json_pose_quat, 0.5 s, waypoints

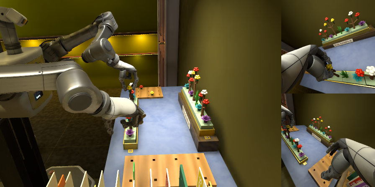R 569 -387 230, -6 33 -94, 91 40 8, 69, tips 12 9 134, 26 93 136, 7 93 135, -11 43 71. L 568 -12 202, 0 2 -100, -87 -50 -1, 21, tips 15 -31 134, 25 -68 135, 6 -68 135, -11 -44 65. Base. Camera 640 -918 586, -2 91 -42, 100 0 -5
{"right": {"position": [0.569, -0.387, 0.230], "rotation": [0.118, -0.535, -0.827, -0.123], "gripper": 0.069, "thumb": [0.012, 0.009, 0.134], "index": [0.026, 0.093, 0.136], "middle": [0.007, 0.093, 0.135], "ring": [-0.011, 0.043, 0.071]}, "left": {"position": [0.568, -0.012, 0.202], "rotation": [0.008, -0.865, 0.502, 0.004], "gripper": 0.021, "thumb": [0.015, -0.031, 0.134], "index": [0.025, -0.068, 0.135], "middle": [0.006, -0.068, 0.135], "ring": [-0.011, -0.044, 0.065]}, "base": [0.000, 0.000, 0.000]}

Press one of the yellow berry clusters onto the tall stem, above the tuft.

{"right": {"thumb": [0.011, 0.008, 0.134], "ring": [-0.011, 0.044, 0.071]}, "left": {"position": [0.567, -0.013, 0.196], "gripper": 0.005, "thumb": [0.014, -0.035, 0.133], "index": [0.025, -0.066, 0.135], "middle": [0.006, -0.065, 0.134]}}
